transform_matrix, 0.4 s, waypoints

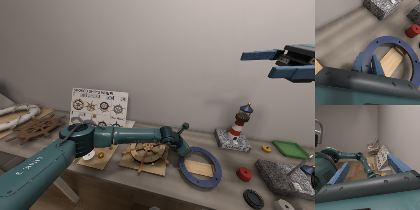R 374 -246 486, 19 98 -7, 97 -18 13, 110. L 478 -176 42, 24 -62 -74, -93 -36 0, 26. Base. Camera 120 -2 525, 86 -2 -51, -2 -100 0
right matrix: -0.116 0.974 0.194 0.374 0.093 -0.184 0.979 -0.246 0.989 0.131 -0.069 0.486; gripper: 0.110
left matrix: 0.269 -0.932 0.243 0.478 -0.693 -0.363 -0.623 -0.176 0.668 -0.001 -0.744 0.042; gripper: 0.026
base: 0.000 0.000 0.000

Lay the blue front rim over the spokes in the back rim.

right matrix: -0.116 0.974 0.194 0.374 0.093 -0.184 0.979 -0.246 0.989 0.131 -0.069 0.485
left matrix: 0.368 -0.872 0.323 0.493 -0.649 -0.490 -0.582 -0.116 0.665 0.005 -0.747 0.077; gripper: 0.000
